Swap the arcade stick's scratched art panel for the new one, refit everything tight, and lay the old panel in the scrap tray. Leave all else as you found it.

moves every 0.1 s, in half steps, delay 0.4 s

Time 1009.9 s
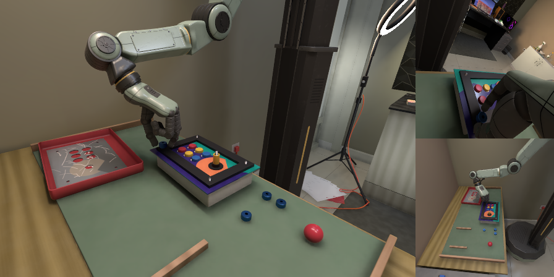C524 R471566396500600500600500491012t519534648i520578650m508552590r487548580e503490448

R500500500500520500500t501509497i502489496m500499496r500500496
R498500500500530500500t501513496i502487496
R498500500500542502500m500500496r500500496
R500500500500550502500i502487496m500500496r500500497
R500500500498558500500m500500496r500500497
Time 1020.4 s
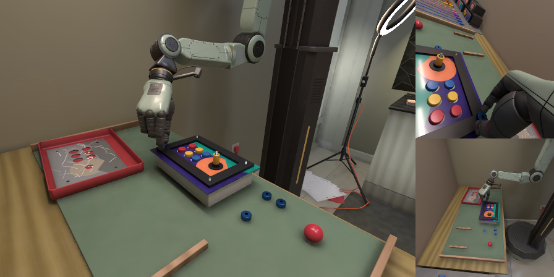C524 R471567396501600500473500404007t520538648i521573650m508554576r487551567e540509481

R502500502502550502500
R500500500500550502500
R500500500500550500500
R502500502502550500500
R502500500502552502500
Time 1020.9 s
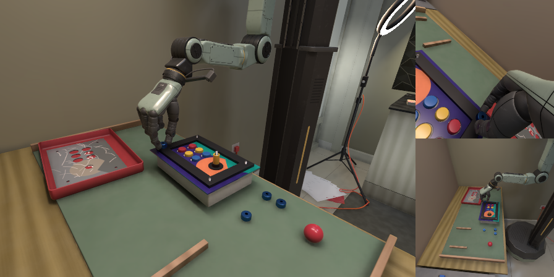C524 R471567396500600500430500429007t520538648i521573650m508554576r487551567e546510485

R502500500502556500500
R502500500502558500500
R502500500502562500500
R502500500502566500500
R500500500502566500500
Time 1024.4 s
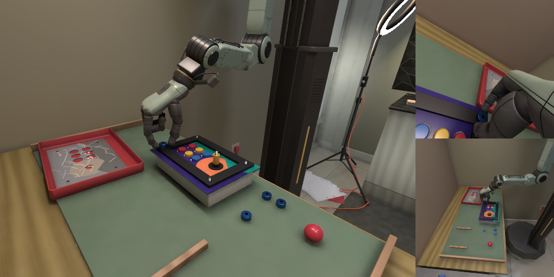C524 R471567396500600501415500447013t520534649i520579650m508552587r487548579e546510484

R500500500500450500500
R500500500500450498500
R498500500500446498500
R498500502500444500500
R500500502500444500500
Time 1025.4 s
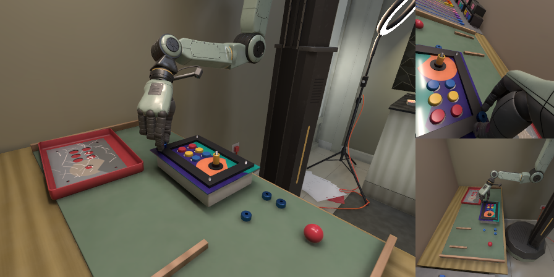C524 R471567396499600500496500400013t520534649i520579650m508553589r487548579e536509478

R500500500502414500500
R500500500502410498500
R500500500502408498500
R500498500502414500500
R500498500502426500500
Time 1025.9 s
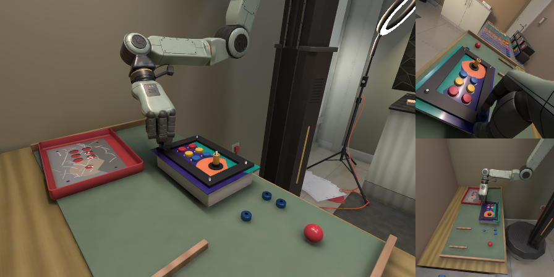C524 R471567396499600499573500431013t520534649i520579650m508553589r487548579e517502465

R500498500502446500500
R502498500502474500500
hold
hold
hold
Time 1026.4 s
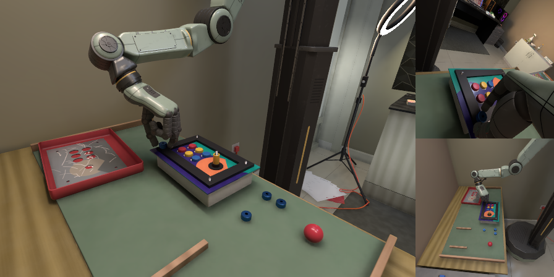C524 R471567396500600499599500489013t520534649i520579650m508553589r487548579e504491449

R500502500t499503500i500498500
Rt499505500i500496500
R500500500502504500500
R500498502500506500500t500501500i500496500
R500500502500508500500t500499500i500496500
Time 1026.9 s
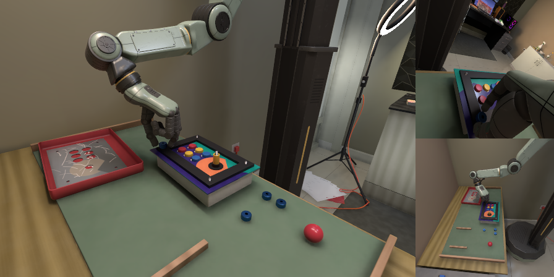C524 R471567396500600500600500492011t520535649i520578650m508553589r487548579e503490448

R500500502500512500500t500503499i500498499
R500500500500522500500t501509498i501494498m500500498r500501498
R500500500500532500500t502513497i502491497m500500496r500500496
R500500500500540500500
R500500500500548500500m500500496r500500497
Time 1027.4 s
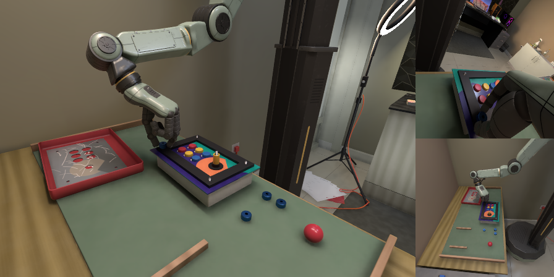C524 R471567396500600500599500485009t519536649i521575650m508553589r487548579e504491450

R500500500500558500500i501490497m500500496r500500497
R500500500498564502500t502511497m500500496r500500497
R500500500498564502500t502512497m500500496r500501497
R500500500498564500500i501489497m500500496r500501497
R500500500500566500500r500501497
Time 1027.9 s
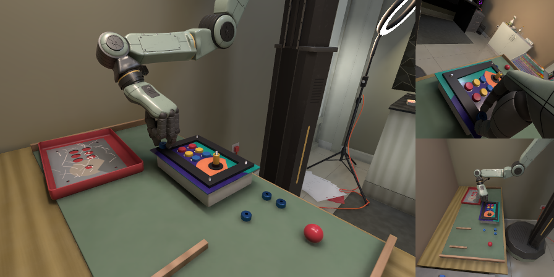C524 R471567396500600501584500445006t519538649i522574650m508553584r487548574e510498459

R500500500500566500500m500500497r500501497
R500500500500566502500m500501497
R500500500500566502500
R500500500498564500500m500501498r500502499
R500500500498564500500
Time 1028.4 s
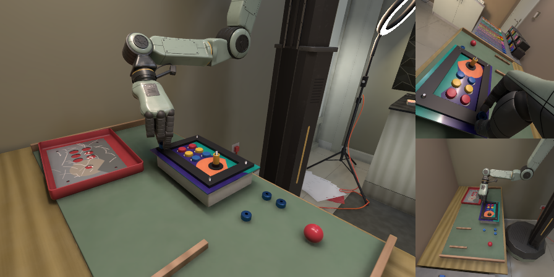C524 R471567396501600500529500404006t519539649i521574650m508553578r487550569e526506472

R500500500500562502500
R500500500500558502500
R500500500500556502500
R500500500500552500500
R500500500500550500500
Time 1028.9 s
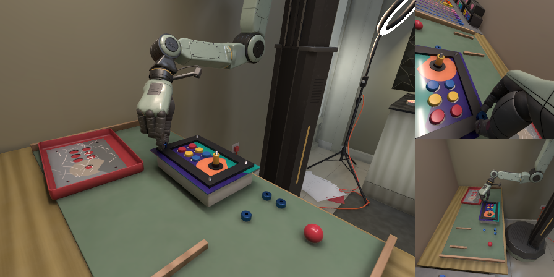C524 R471567396500600500468500405007t520539649i521574650m508554576r487552568e541510481

R500500502500550500500
R500500502500550500500
R500500500500550500500
R500500500500550500500
R500500502502552500500
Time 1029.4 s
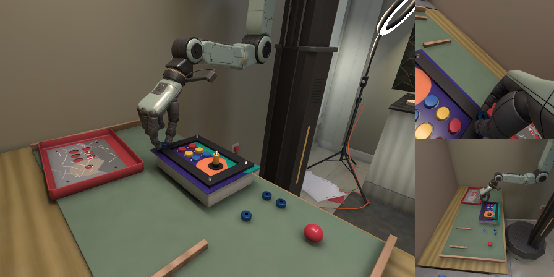C524 R471567396500600500430500429007t520539649i521574650m508554576r487552568e546510485

R500500502502556500500
R500500500500560500500
R500500500500562500500
R500500502502564500500
R498500500502566500500
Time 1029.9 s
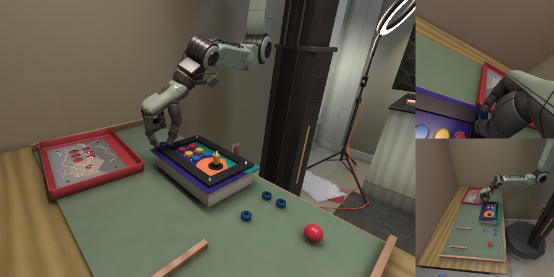C524 R471567396500600500404500472007t520539649i521574650m508554576r487552568e545510482

R498500500502566500500
R500500502502566500500
R500500502500566500500
R500500500500566498500
R500500500502558498500
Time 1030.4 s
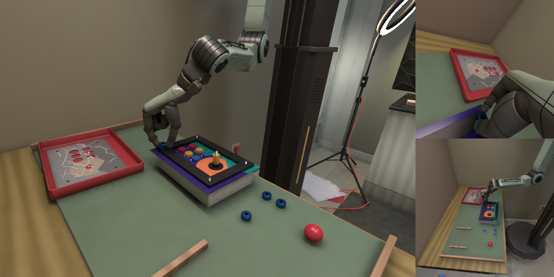C524 R471567396500600500408500539007t520538649i521574650m508554576r487552568e539508468

R500500502502546498500
R500498502500530500500
R500500502500512500500
hold
hold
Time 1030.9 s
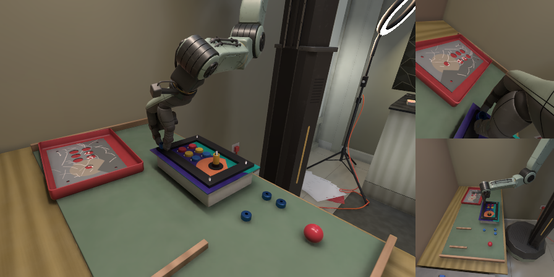C524 R471567396500600500439500579007t520538649i521574650m508554576r487552568e531502451

Rt500506498i501495498
R500500502500494500500t500501500i500501500
R500500502500486500500t500499500
R500500500500478500500
R500500500500458500500t500500499i500501500
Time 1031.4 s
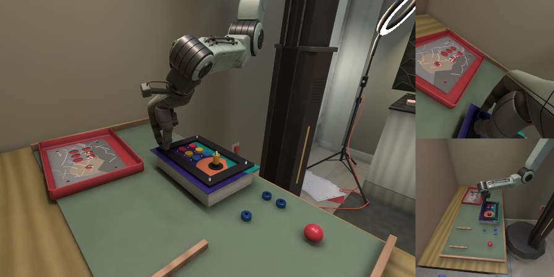C524 R471567396500600500443500582008t520538649i521574650m508554576r487552568e530501450

R500500500500438500500t500499500i500501500
R500500500500426500500t499497500i499503500
R500500502498420500500t499496500
R500500502498420500500
R500500500498426502500i501500500m500500501r500500501
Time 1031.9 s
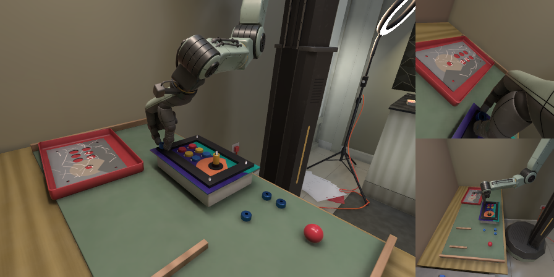C524 R471567396500600500416500554010t521536649i521576650m508554576r487552568e535505459

R500498498498432502500i501500500m500499505r500498504
R500498498498436500500t500501500i500501500r500499506
R500498500498440500500m500500507r500499506
R500498500498446502500m500500503r500499506
R498498500498448502500m500497506r500498505
